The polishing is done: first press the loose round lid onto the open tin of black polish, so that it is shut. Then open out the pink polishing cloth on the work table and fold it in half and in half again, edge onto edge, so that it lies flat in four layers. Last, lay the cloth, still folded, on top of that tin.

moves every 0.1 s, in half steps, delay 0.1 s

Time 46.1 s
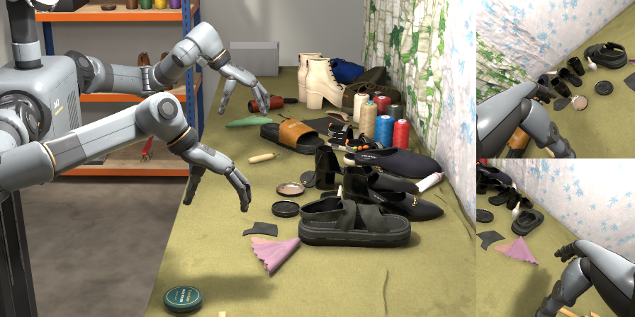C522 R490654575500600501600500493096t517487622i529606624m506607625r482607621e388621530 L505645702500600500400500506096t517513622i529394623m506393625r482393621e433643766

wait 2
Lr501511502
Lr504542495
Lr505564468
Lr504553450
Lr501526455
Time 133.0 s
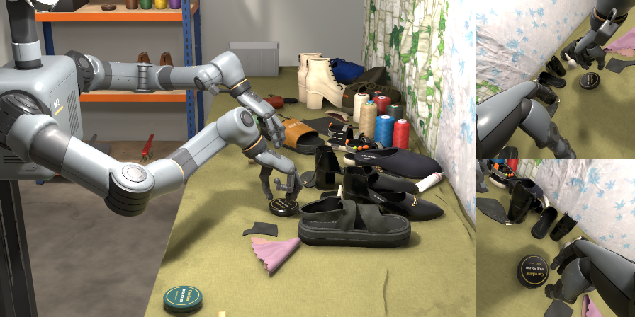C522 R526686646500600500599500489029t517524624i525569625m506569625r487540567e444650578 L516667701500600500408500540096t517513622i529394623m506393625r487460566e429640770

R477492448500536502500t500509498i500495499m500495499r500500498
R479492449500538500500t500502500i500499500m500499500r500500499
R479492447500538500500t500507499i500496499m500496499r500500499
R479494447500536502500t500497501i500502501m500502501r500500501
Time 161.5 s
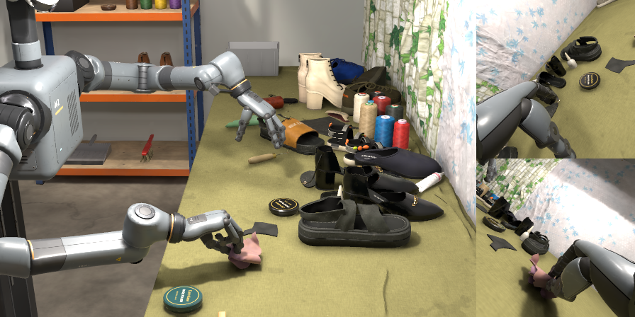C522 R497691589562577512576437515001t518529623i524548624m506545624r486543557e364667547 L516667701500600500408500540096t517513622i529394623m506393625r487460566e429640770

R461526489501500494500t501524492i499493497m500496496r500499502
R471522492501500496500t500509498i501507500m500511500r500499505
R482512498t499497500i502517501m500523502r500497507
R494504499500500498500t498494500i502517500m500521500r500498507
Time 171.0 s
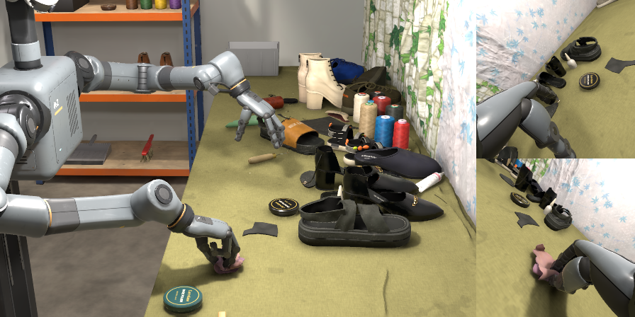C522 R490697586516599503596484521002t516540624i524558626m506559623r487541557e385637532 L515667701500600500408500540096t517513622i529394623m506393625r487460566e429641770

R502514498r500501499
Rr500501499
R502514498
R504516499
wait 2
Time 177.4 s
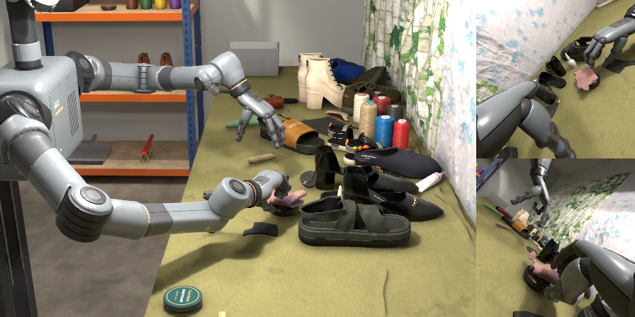C522 R523684643537581546550441564044t516515624i526575625m506575625r487540567e427642551 L516667701500600500408500540096t517513622i529394623m506393625r487460566e429641770

R472440466477500519500t501485500i502518500m500518500
R480452471482500516500t500483500i502518500m500518500
R485466480486500512500t500483500i501514501m500518500
R491484489t500486498i501514498m500515499
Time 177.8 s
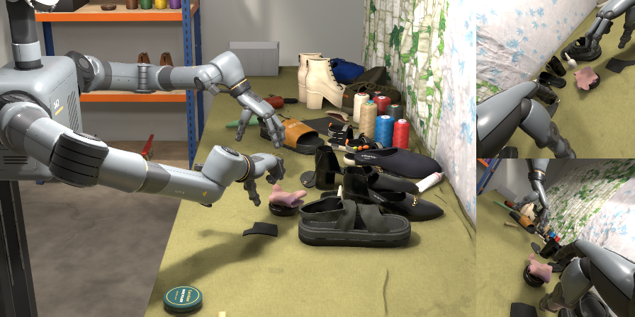C522 R518674636527590534557457570086t516496624i528598625m506598625r487540567e429614547 L516667701500600500408500540096t517513622i529394623m506393625r487460566e429641770

hold
Rm500504500
Ri500502500
hold
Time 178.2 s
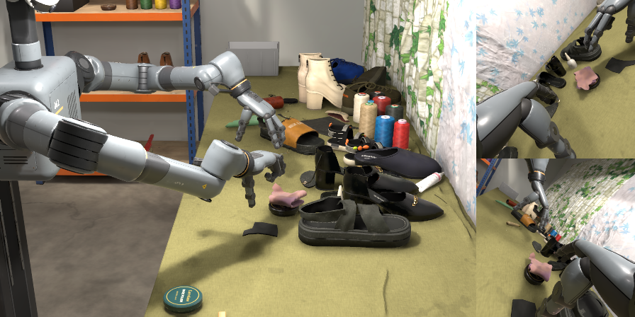C522 R518673635526591533557458571096t517488622i529606623m506607625r487540567e429612547 L516667701500600500408500540096t517513622i529394623m506393625r487460566e429641770

hold
hold
hold
hold
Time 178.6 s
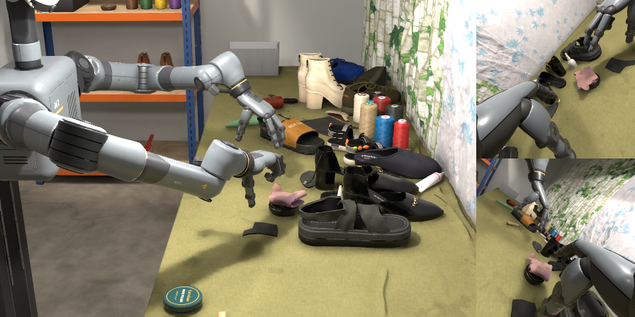C522 R518673636526591533557458571096t517487622i529606623m506607625r487540567e429612547 L516667701500600500408500540096t517513622i529394623m506393625r487460566e429641770

hold
hold
hold
hold
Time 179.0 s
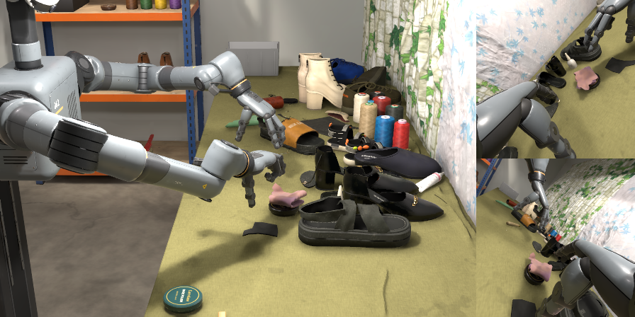C522 R518673636526591533557458571096t517487622i529606623m506607625r487540567e429612547 L516667701500600500408500540096t517513622i529394623m506393625r487460566e429641770

done
